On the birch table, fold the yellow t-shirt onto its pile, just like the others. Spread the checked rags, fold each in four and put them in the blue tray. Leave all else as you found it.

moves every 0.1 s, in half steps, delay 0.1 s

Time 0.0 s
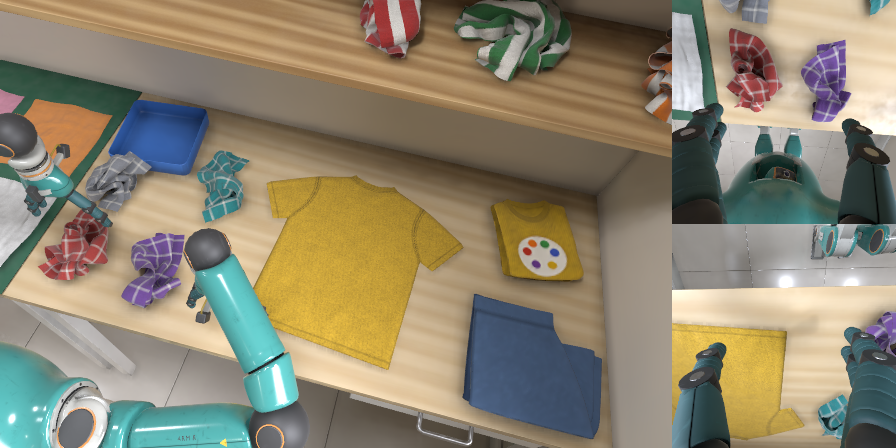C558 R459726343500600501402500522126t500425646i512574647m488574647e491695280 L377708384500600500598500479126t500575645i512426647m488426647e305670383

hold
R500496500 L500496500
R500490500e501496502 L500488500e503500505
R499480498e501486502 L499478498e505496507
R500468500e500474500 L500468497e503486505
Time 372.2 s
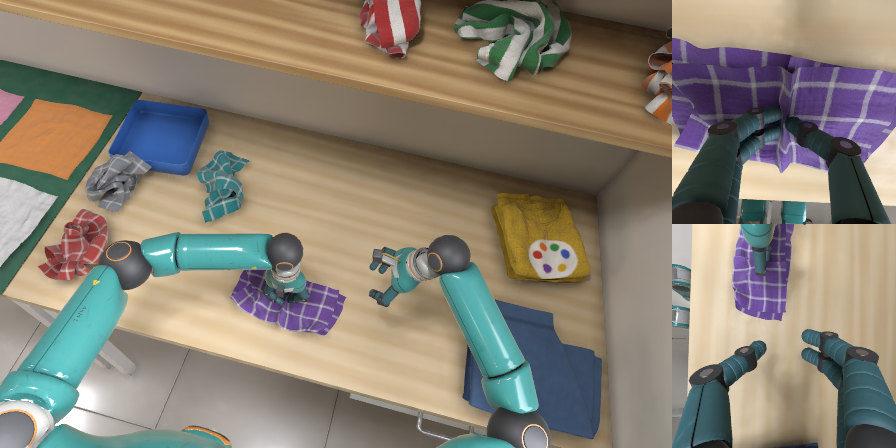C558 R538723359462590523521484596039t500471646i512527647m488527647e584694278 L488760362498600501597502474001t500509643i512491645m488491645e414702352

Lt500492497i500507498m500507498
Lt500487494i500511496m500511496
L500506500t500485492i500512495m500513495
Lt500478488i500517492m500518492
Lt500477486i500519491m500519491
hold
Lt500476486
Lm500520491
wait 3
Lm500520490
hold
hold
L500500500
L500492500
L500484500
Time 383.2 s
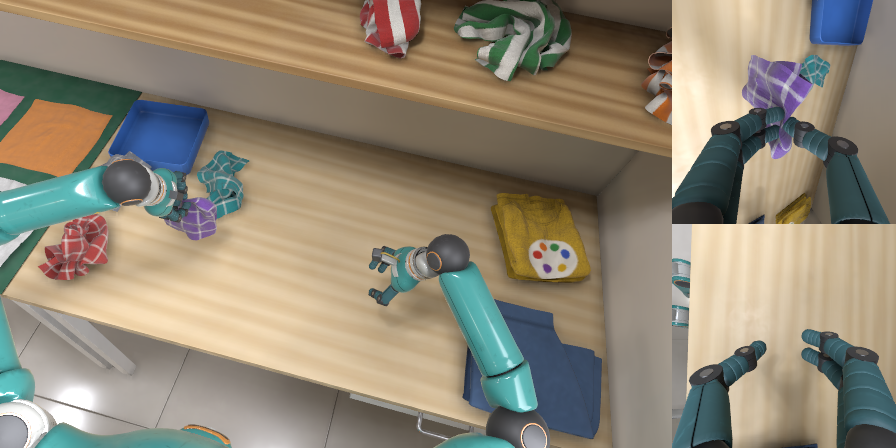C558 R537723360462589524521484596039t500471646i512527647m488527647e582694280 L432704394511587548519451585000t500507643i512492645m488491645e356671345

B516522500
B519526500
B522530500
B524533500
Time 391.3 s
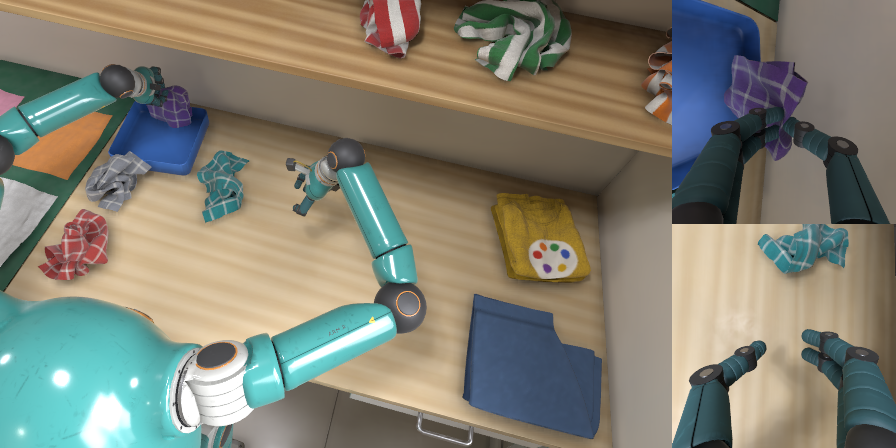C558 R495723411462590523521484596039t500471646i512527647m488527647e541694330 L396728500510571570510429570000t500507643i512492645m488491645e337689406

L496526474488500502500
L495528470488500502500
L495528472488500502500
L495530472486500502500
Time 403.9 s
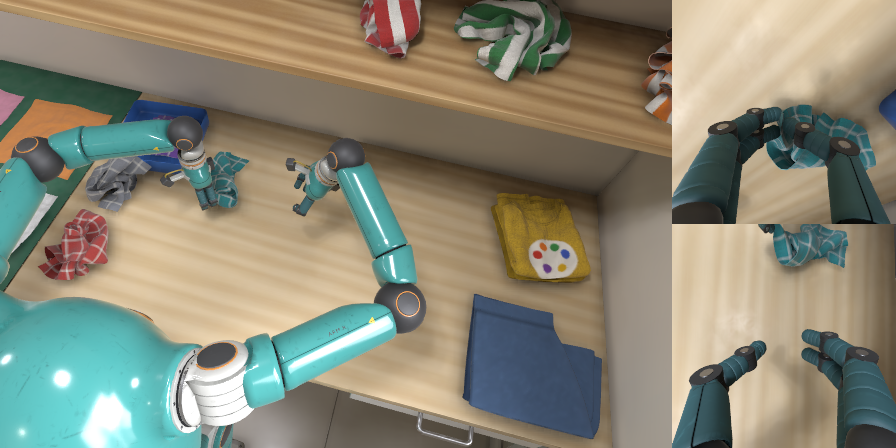C558 R495723411462590523521484596039t500471646i512527647m488527647e541694331 L434744422501600498451502587000t500507642i512490644m488490645e360692407

L494444494508508504500
L491438490512512505500
L490434488514516506500
L490432488517518507500e496434495
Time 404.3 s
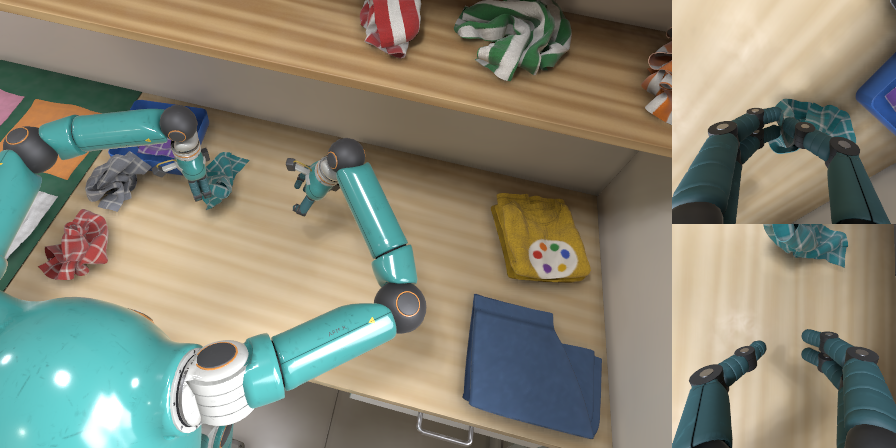C558 R495723411462590523521484596039t500471646i512527647m488527647e541694331 L432730420498600507459492591000t500507642i512490644m488490645e360684407

L488430487520520508500e493426492
L484428488522522510500e488420487
L484430488524524509500e486426483
L484426490523522507500m500519491e486434483
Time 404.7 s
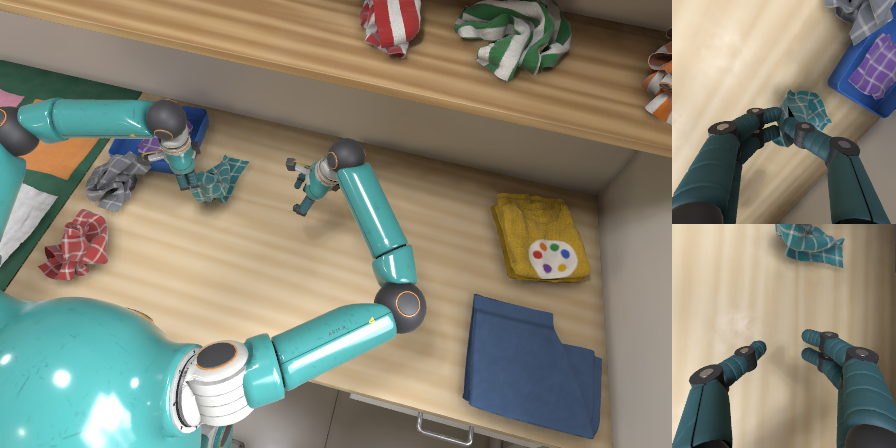C558 R495723411462590523521484596039t500471646i512527647m488527647e541694330 L429717418494597522473477594000t500507642i512490644m488490645e358672405

L484428490521520506500e485434480
L485430492518520505500e483438478
L484432495516518505500e483450480
L484434495516516503500m500519491e478446476
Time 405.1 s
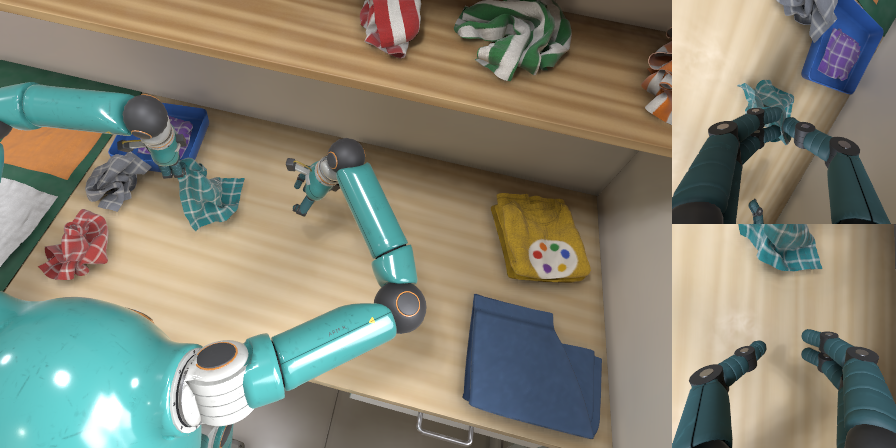C558 R495723411462590523521484596039t500471646i512527647m488527647e541694331 L425700417495592539490461591000t500507642i512491644m488490645e354655400

L486436496515516501500e475448474
L486438496515516501500e474462479
L484440497515516500500e474474483
L485442499515514500500e472476484
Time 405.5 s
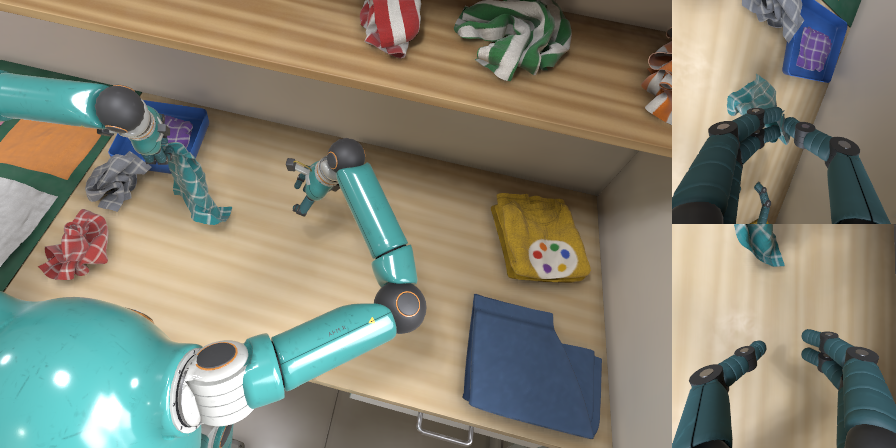C558 R495723411462590523521484596039t500471646i512527647m488527647e541694331 L422686416500587550501450587000t500507642i512491644m488490645e348646395

L485444499515514500500m500519491
L485448499515514500500
L485450499512512498500
L487454500512512498500
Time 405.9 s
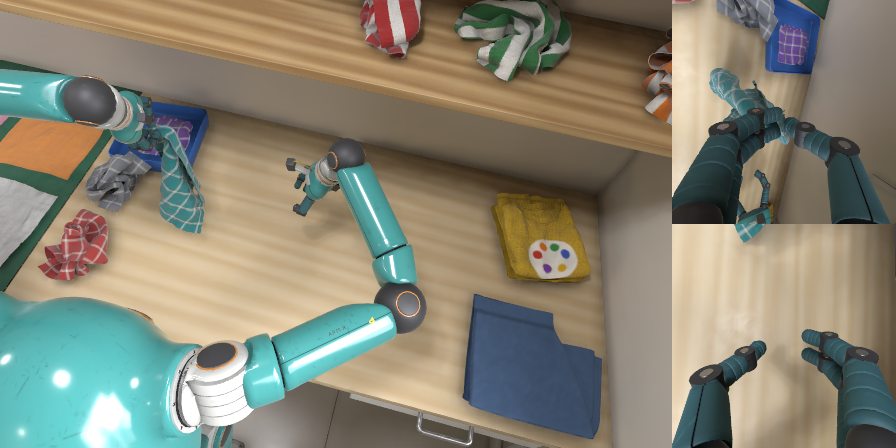C558 R495723411462590523521484596039t500471646i512527647m488527647e541694330 L419674416506581558509442581000t500507642i512491644m488490645e342642392

L487458500512510498500
L489462499510510499500
L490464501508510499500
L490470501508508499500
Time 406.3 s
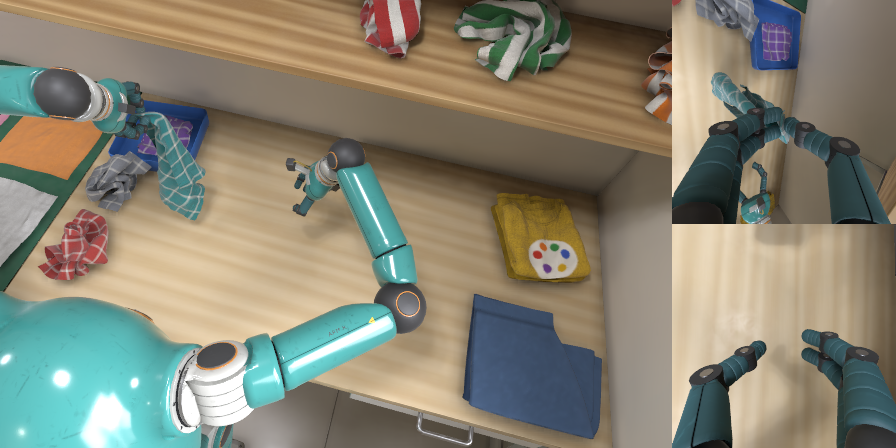C558 R495723411462590523521484596039t500471646i512527647m488527647e541694330 L416665416512576564515435575000t500507642i512491644m488490645e338640390

L492474501506506498500
L496486501504504499500
hold
L500500500
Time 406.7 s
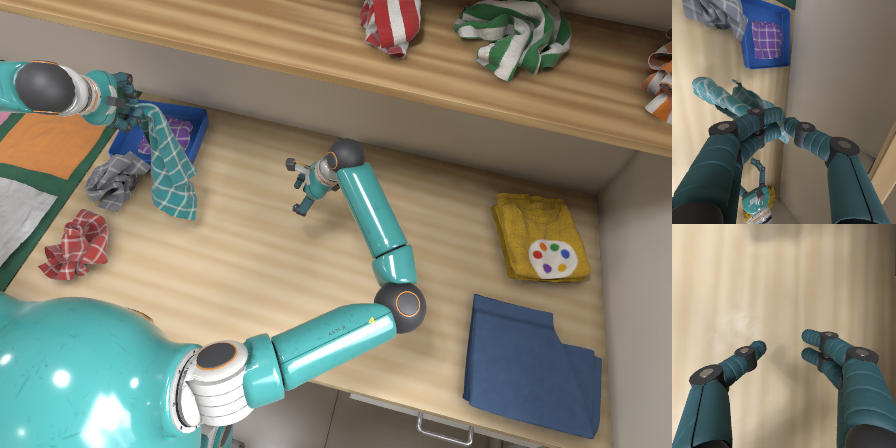C558 R495723411462590523521484596039t500471646i512527647m488527647e541694330 L415662416514574566517433572000t500507642i512491644m488490645e336640389

hold
B499500500
B493499500
B480499500
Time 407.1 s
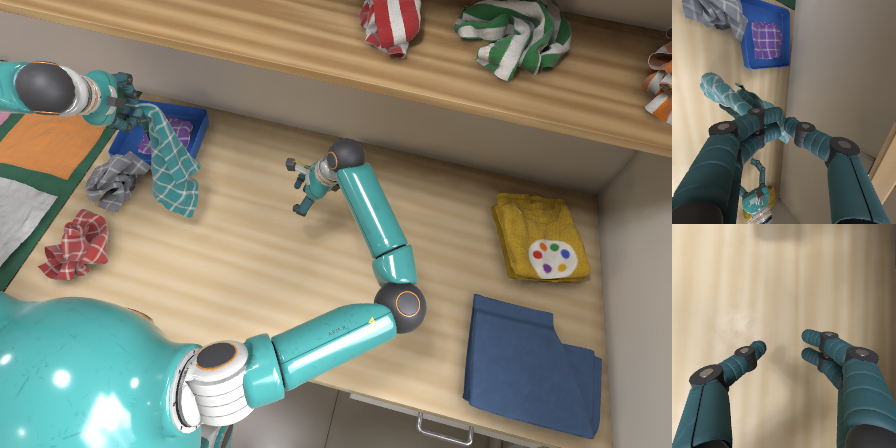C558 R495723411462590523521484596039t500471646i512527647m488527647e541694329 L415662416514574565517433572000t500507642i512491644m488490645e336640388

B465498500
B452498500
B444497500
B442497500
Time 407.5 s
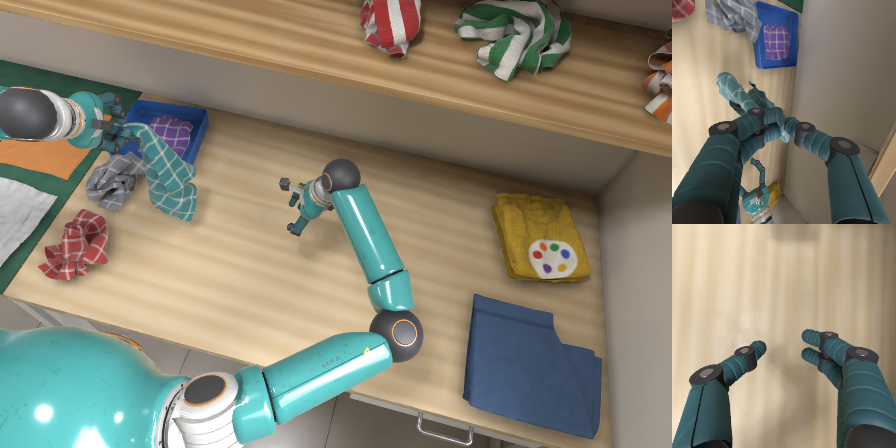C558 R492723395462590523521484596039t500471646i512527647m488527647e539694317 L412662400514574565517433572000t500507642i512491644m488490645e333640376

B446497500
B453498499
B465498499
B479499500
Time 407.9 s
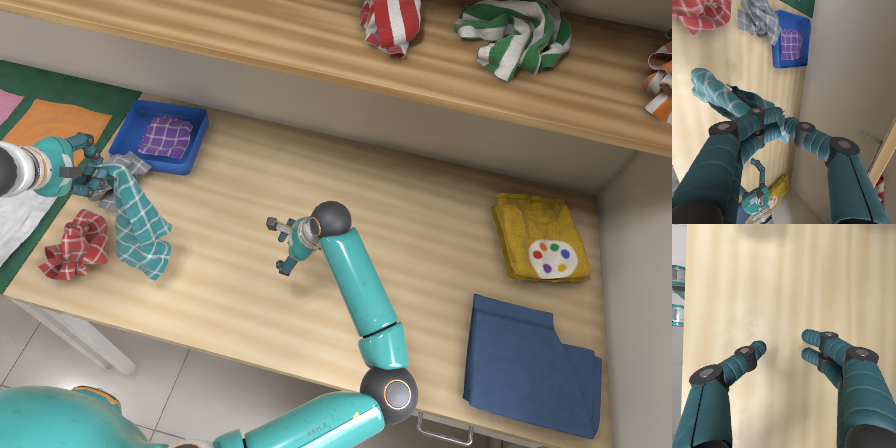C558 R487722372462590524521483596039t500471646i512527647m488527647e534694294 L408662377514574566517433572000t500507642i512491644m488490645e329640353

hold
hold
hold
hold
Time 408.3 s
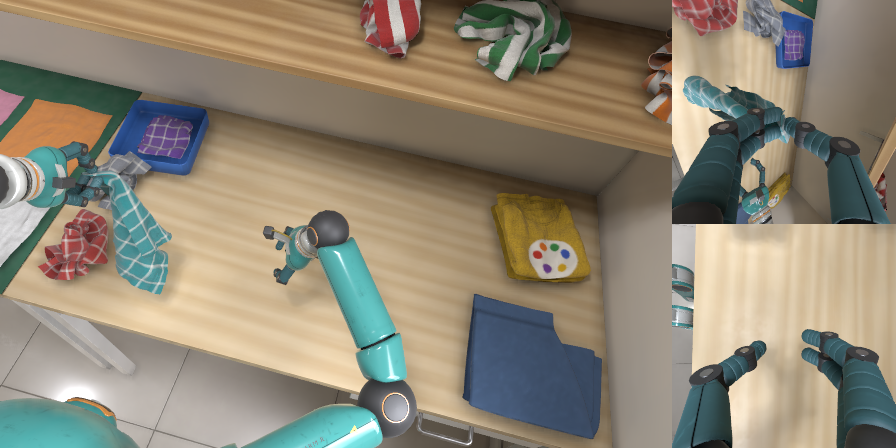C558 R487723370462590523521484596039t500471646i512527647m488527647e533694289 L407662375514574565517433572000t500507642i512491644m488490645e328640348

hold
hold
hold
hold
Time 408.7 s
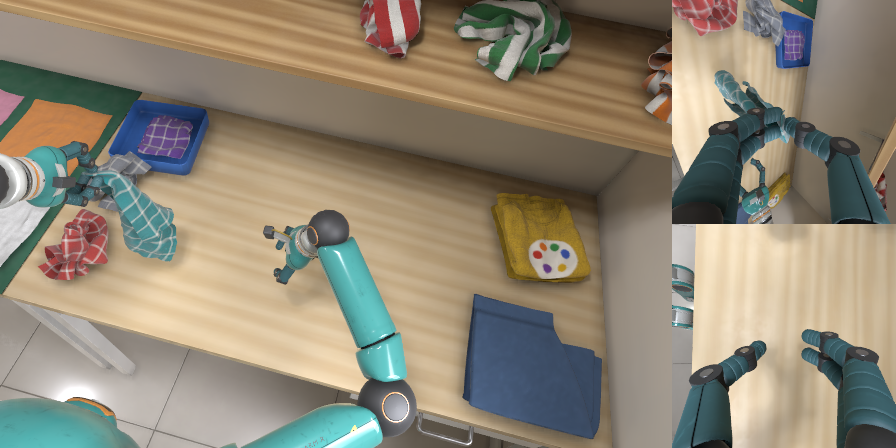C558 R487723370462590523521484596039t500471646i512527647m488527647e533694289 L407662375514574566517433572000t500507642i512491644m488490645e328640348

hold
hold
hold
hold
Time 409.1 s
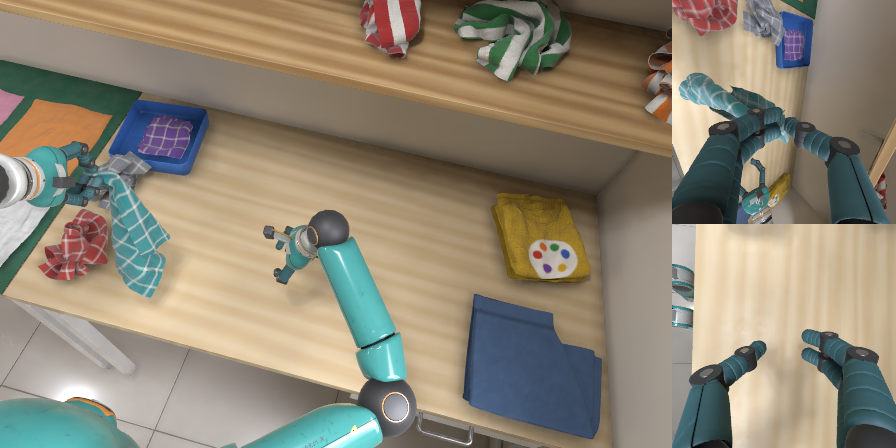C558 R487723370462590524521484596039t500471646i512527647m488527647e533694289 L407662375514574566517433572000t500507642i512491644m488490645e328640348

hold
hold
hold
hold
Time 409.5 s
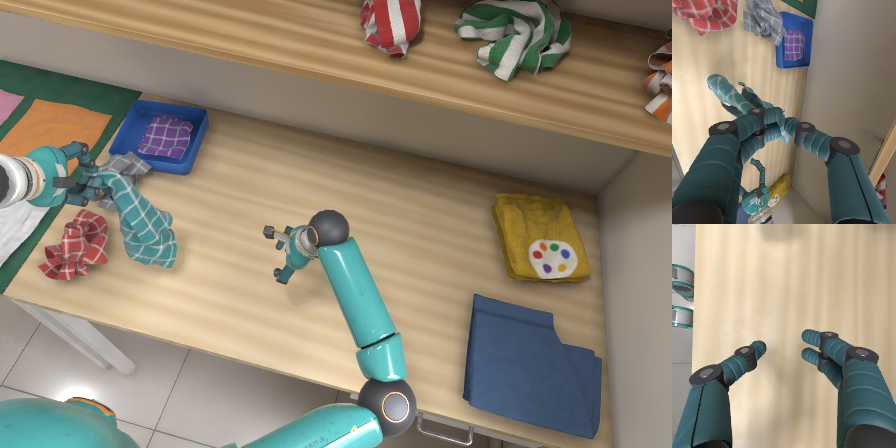C558 R487723370462590523521484596039t500471646i512527647m488527647e533694289 L407662375514574566517433572000t500507642i512491644m488490645e328640348

hold
hold
hold
hold
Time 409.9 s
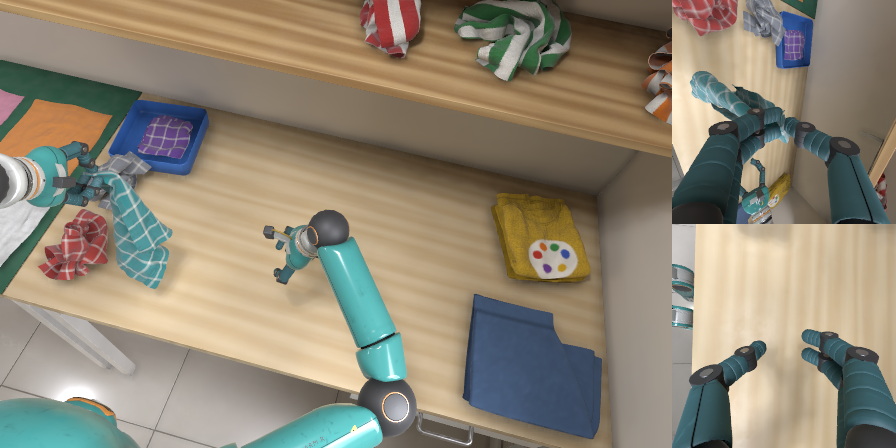C558 R487723370462590523521484596039t500471646i512527647m488527647e533694289 L407662375514574566517433572000t500507642i512491644m488490645e328640348

hold
hold
hold
hold
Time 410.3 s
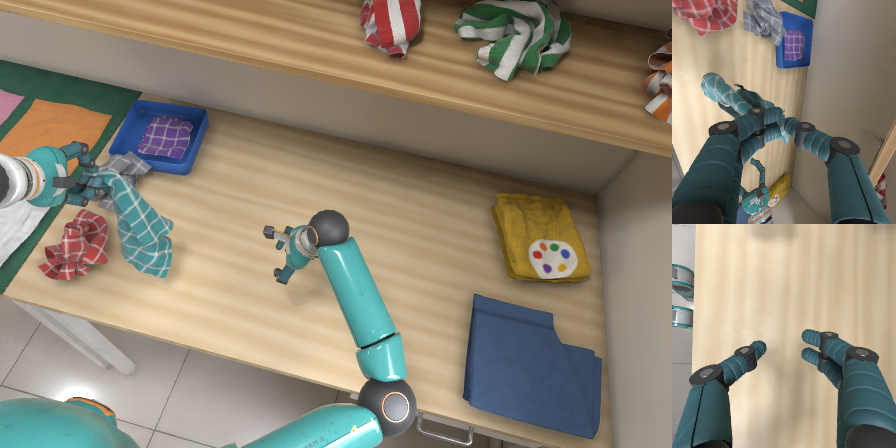C558 R487723370462590523521484596039t500471646i512527647m488527647e533694289 L407662375514574566517433572000t500507642i512491644m488490645e328640348

hold
hold
hold
hold
